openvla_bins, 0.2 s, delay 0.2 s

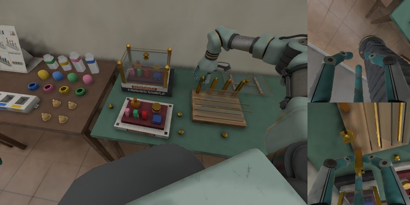R 268 -121 742, 0 62 79, -81 46 -36, 23, tips 0 -20 146, 16 10 146, -16 9 146. L -418 172 326, 0 62 79, 46 -70 55, 34, tips 0 25 146, 21 -13 147, -22 -13 147. Base. Camera 636, 0 -62 -79

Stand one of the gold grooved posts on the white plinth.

128 128 128 128 128 128 8 128 124 129 132 130 129 124 131 130 128 128 128 128 128 128 61 128 128 128 128 128 128 128 128 128 128 128 128
